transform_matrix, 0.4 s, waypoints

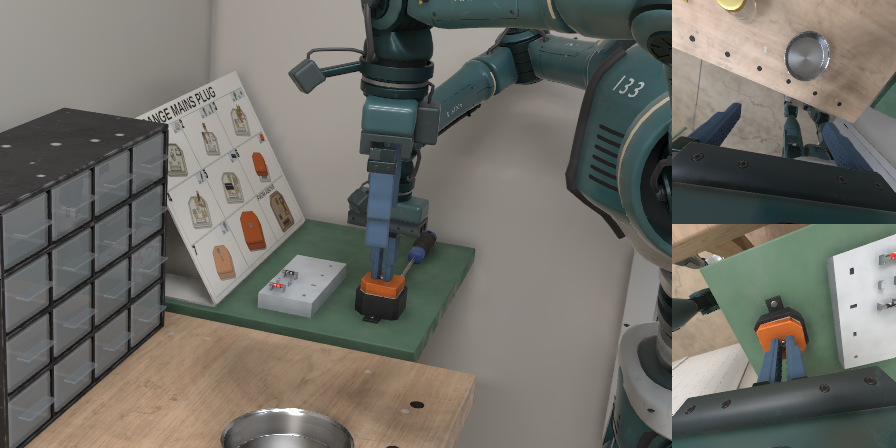R 388 -284 63, 1 -1 -100, 97 -25 1, 8. L 364 262 341, 0 0 -100, 0 -100 0, 110. Base. Camera 304 1292 694, 10 -94 -34, -99 -13 7
right matrix: 0.250 0.968 0.006 0.388 0.968 -0.250 -0.006 -0.284 -0.004 0.007 -1.000 0.063; gripper: 0.008
left matrix: 1.000 0.001 0.001 0.364 0.001 -1.000 0.000 0.262 0.001 0.000 -1.000 0.341; gripper: 0.110
base: 0.000 0.000 0.000

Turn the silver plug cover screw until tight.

right matrix: 0.249 0.968 0.006 0.389 0.968 -0.249 -0.006 -0.284 -0.004 0.007 -1.000 0.063; gripper: 0.023
